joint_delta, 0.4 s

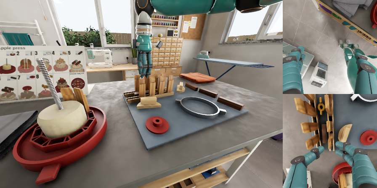R joints 75 75 -62 94 90 -87 -123, 492 -356 970, 6 -2 -100, -93 37 -6, 29, tips 0 -24 145, 12 23 146, -12 23 146. L joints 98 112 -58 120 -58 108 -52, 275 392 1181, 0 0 -100, 0 -100 0, 126, tips 0 75 145, 12 -74 147, -12 -74 147. Torso joints 484. Base. Head -42 26. Camera 176 -62 1072, 67 -61 -44, -67 -74 0

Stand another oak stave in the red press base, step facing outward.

R473489483505478540509487t500506500i500493500m500493500 L502502502500501501500500 T499 B500500500 E500500
